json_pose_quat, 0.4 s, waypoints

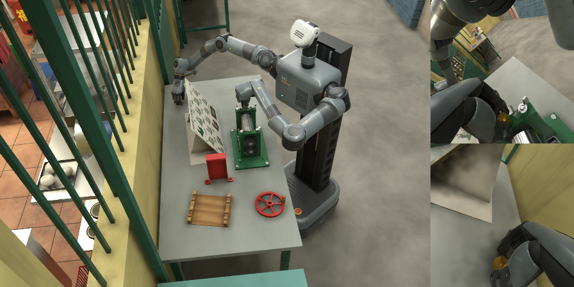R 378 -687 24, 0 -1 -100, 85 53 0, 34, tips 17 21 123, 26 72 124, 6 72 124, -13 40 67. L 270 -204 215, 0 -2 -100, 57 82 -2, 10, tips 17 -30 123, 25 -59 125, 6 -55 125, -14 -43 56. Base. Camera 1243 942 1547, -38 -57 -73, -78 62 -9
{"right": {"position": [0.378, -0.687, 0.024], "rotation": [0.002, 0.485, 0.875, -0.002], "gripper": 0.034, "thumb": [0.017, 0.021, 0.123], "index": [0.026, 0.072, 0.124], "middle": [0.006, 0.072, 0.124], "ring": [-0.013, 0.040, 0.067]}, "left": {"position": [0.270, -0.204, 0.215], "rotation": [0.003, 0.301, 0.953, -0.010], "gripper": 0.010, "thumb": [0.017, -0.030, 0.123], "index": [0.025, -0.059, 0.125], "middle": [0.006, -0.055, 0.125], "ring": [-0.014, -0.043, 0.056]}, "base": [0.000, 0.000, 0.000]}

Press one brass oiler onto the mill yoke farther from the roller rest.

{"right": {"position": [0.378, -0.687, 0.022], "rotation": [0.004, 0.485, 0.875, -0.003], "gripper": 0.026, "thumb": [0.017, 0.025, 0.123], "index": [0.026, 0.068, 0.124], "middle": [0.006, 0.068, 0.124], "ring": [-0.013, 0.040, 0.066]}, "left": {"position": [0.269, -0.204, 0.217], "rotation": [0.004, 0.301, 0.953, -0.010], "thumb": [0.017, -0.029, 0.124], "index": [0.025, -0.061, 0.125], "middle": [0.006, -0.056, 0.125], "ring": [-0.014, -0.043, 0.055]}}
